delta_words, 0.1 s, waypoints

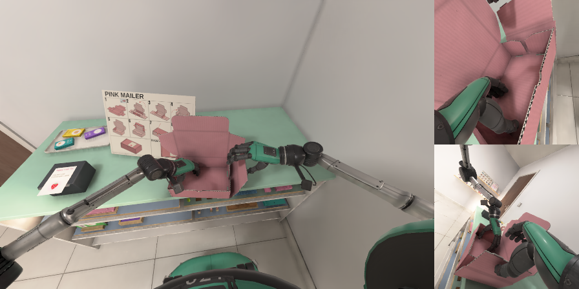R 83 425 292, -60 80 10, -79 -61 13, 69, tips 14 6 125, 21 90 125, 4 89 125, -12 90 122, -28 91 108. L -112 555 312, 0 100 1, -66 0 -75, 67, tips 15 -6 124, 21 -89 125, 4 -87 125, -12 -90 122, -27 -90 109. Base. Head -8 42. Camera 572, 1 73 68, 100 -1 0

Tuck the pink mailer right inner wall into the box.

R right 94 down 13 near 9 tipnear 1 tipright 1 open 1t501500499i500500500m500500500r500500500l500500500 L left 2 down 7 near 2 tipaway 0 open 1t500501500i500501500m500499500r500500500l500499500 B500500500 E503500
